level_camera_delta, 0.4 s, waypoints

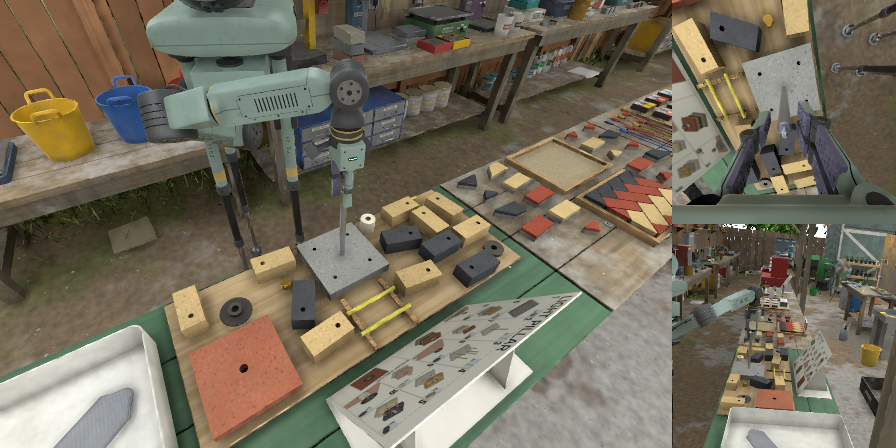R 24 455 558, 0 100 0, -29 0 96, 34. Base. Camera 715, 1 70 71, 100 -1 0

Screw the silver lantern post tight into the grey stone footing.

R500499500500412500500 B500500500
